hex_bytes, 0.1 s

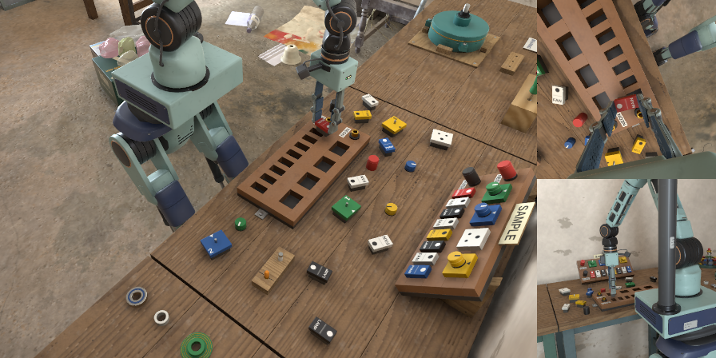R 157 692 843, 0 100 0, -66 0 75, 45. Base. Camera 777, 1 74 68, 100 -2 0

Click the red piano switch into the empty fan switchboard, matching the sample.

7FE85080280C811748C01800800800
